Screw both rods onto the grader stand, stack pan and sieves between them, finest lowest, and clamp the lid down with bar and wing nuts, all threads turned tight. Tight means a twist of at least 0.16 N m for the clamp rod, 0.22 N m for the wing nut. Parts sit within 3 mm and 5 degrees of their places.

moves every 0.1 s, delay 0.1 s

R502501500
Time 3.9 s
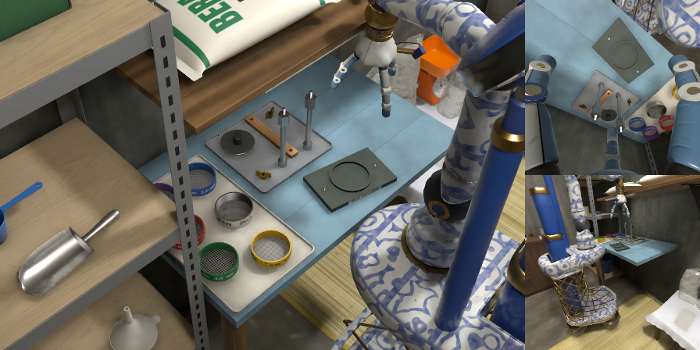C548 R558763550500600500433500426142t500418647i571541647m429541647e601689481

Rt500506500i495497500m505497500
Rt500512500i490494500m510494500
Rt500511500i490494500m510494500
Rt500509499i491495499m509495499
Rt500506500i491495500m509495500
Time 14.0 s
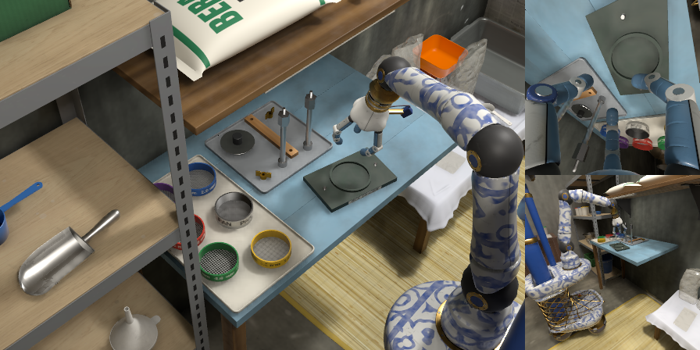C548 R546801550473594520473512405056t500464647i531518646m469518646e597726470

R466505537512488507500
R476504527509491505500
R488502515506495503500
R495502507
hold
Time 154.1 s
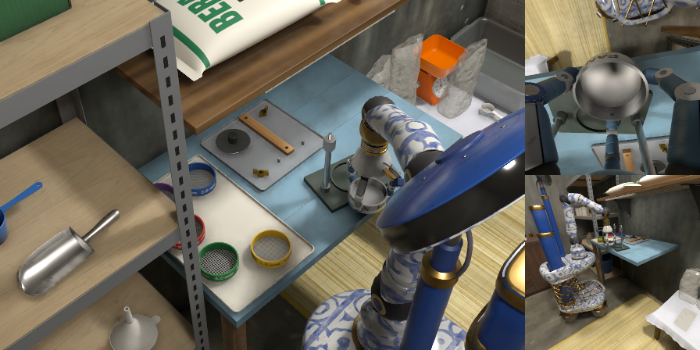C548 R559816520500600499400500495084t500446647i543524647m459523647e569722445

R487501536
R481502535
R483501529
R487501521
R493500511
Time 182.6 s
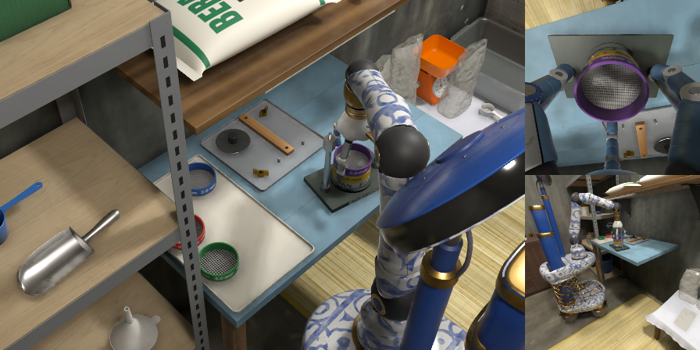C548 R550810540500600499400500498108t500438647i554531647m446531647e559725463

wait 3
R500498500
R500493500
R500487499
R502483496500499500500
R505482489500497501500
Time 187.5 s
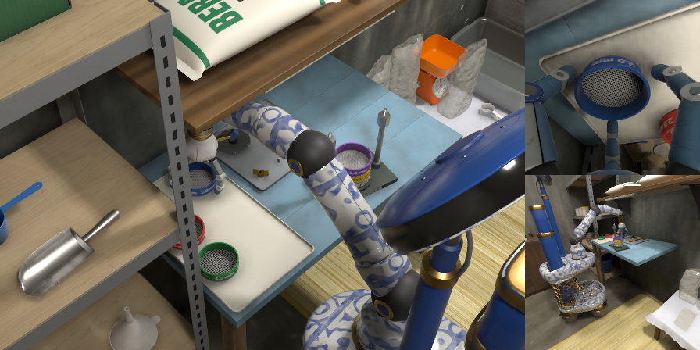C548 R456825537490599495493494400095t500447647i549529647m451529647e521750485

Rt500497500i495497500m505497500
Rt500499500i493496500m507496500
Rt500509499i482490498m517490498
Rt500518498i474486495m526486495
hold
Ri476487495
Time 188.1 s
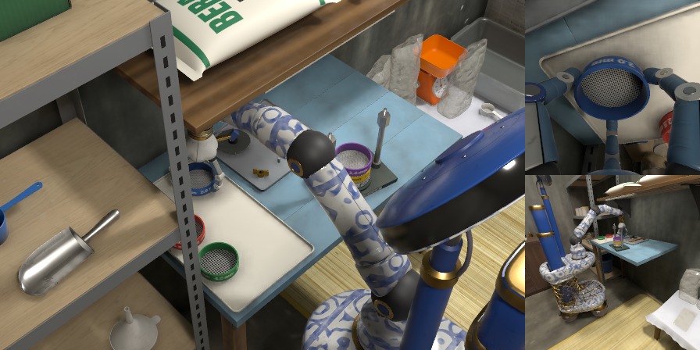C548 R456825537490599495493494400085t500448647i544524647m456525647e521749485

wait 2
Rm524487495
R500496500
R500490500500500502500
R501483501499500504500
R502477501498500504500
R501479500498500504500
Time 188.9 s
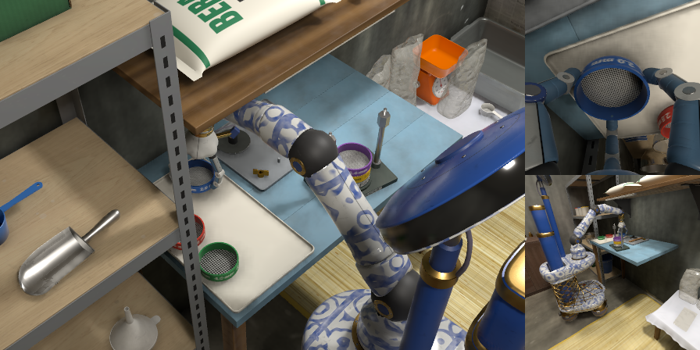C548 R456820537487599494494493400085t500448647i544524647m456524647e523748485

R500485499498500503500
R500492500
hold
hold
hold
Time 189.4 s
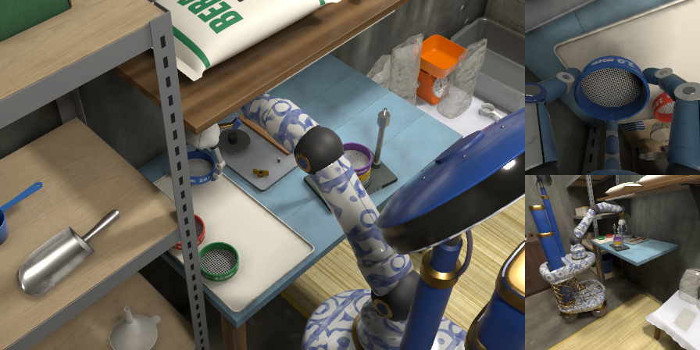C548 R456815537484598492494491401085t500448647i544524647m456524647e524747485

hold
R514505495500505500500
R528510488499511499500
R544507481498516498500
R554503477498520497500
R560496475499522496500
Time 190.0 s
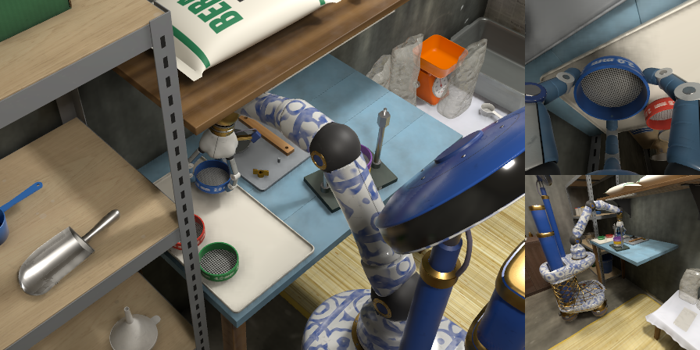C548 R473818530484598494472489405085t500448647i544524647m456524647e535735475

R561490474498523496500
R561487474498524496500
R561486476498524496500
R562487477499524496500
R563487479499523496500
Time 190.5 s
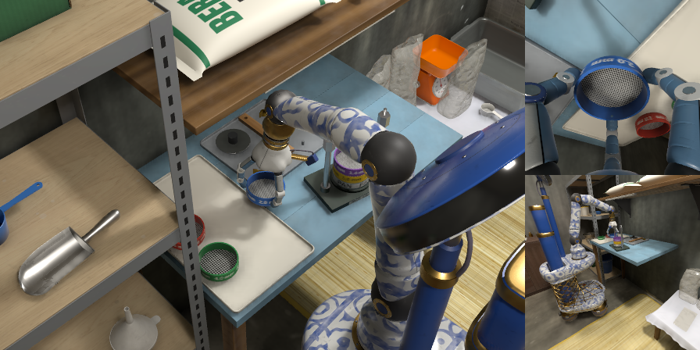C548 R505813517487599499434490425085t500448647i544524647m456524647e557724455

R564487481499521496500
R564488484499519497500
R565488489500519497500
R565487495500520497500e528503471
R563485506500523497500
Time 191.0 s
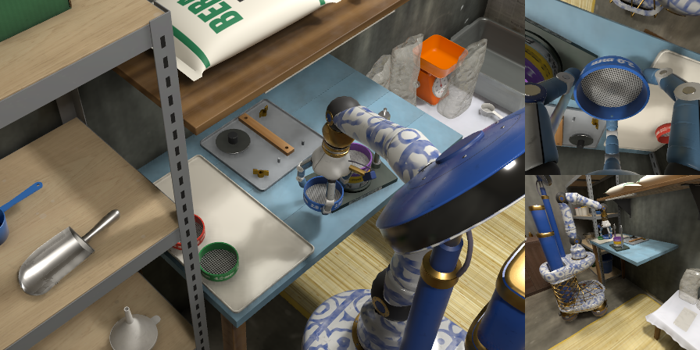C548 R538807510490599503411493454085t500448647i544524647m456524647e575723436

R559483516501526498500
R547484527501527498500
R534486534501524498500
R515491537501517498500
R499495536501510499500
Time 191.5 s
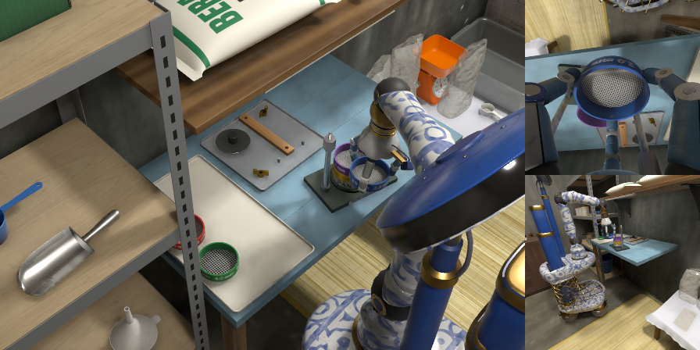C548 R559800523494600507400494494085t500448647i544524647m456524647e573723439

R486499536i476489495
R481501536
R483501529
R487501521
R493500511
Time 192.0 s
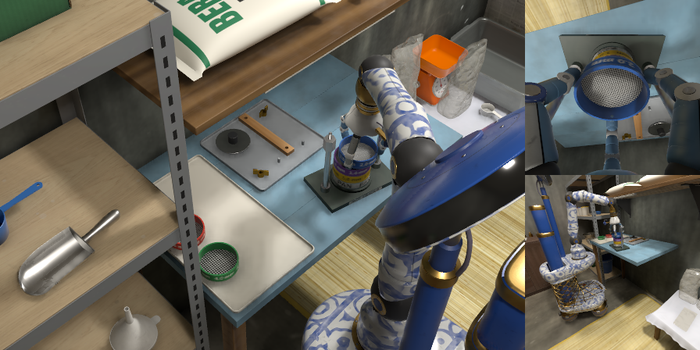C548 R552800539495600507400495498085t500448647i543524647m456524647e563723455

hold
R500499501
hold
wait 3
R499501499501500499500
R499502499
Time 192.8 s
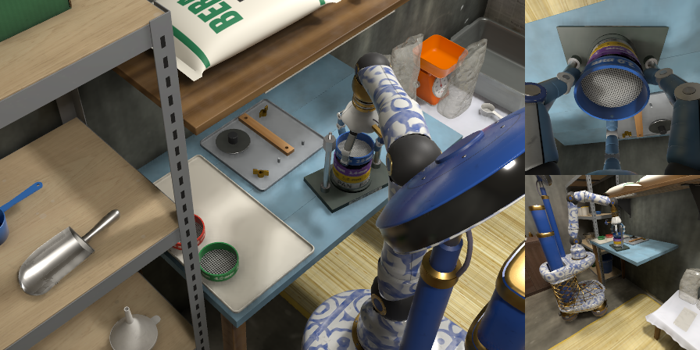C548 R551800540495600508400495498085t500448647i543524647m456524647e563723455

R499504499
R500505500
R500504500
R500503500
R500503500
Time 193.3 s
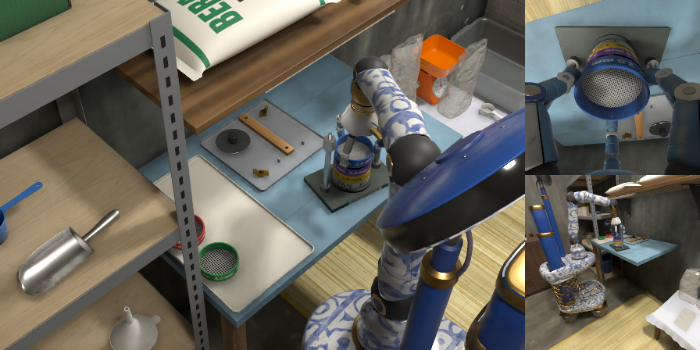C548 R551803540496600509400496497085t500448647i543524647m456524647e563723455

R500504500
R500504500
R500503500
R500502500
R500500500
